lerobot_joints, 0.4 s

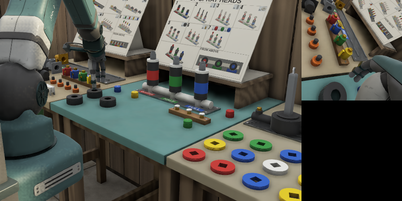R joints -27 35 96 12 0, 615 306 54, 1 0 -100, 88 47 1, 77, tips 15 1 125, 23 93 126, 7 92 125. Torso joints 526. Base. Camera -337 -580 413, 78 53 -32, 57 -82 1
{"j1.pos": -27.5, "j2.pos": 35.1, "j3.pos": 95.8, "j4.pos": 11.7, "j5.pos": -0.4, "grip.pos": 80, "thumb_x.pos": 14.8, "thumb_y.pos": 0.8, "thumb_z.pos": 124.5, "index_x.pos": 23.5, "index_y.pos": 92.6, "index_z.pos": 125.6, "middle_x.pos": 6.6, "middle_y.pos": 92.3, "middle_z.pos": 125.3, "t1.pos": 526.0, "forward.pos": 0.0, "left.pos": 0.0, "turn_left.pos": 0.0}

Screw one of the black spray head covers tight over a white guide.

{"j1.pos": -28.4, "j2.pos": 35.6, "j3.pos": 96.7, "j4.pos": 10.5, "j5.pos": 0.2, "grip.pos": 80, "thumb_x.pos": 15.0, "thumb_y.pos": 0.4, "thumb_z.pos": 124.3, "index_x.pos": 23.5, "index_y.pos": 92.8, "index_z.pos": 125.6, "middle_x.pos": 6.5, "middle_y.pos": 92.5, "middle_z.pos": 125.3, "t1.pos": 526.1, "forward.pos": 0.0, "left.pos": 0.0, "turn_left.pos": 0.0}
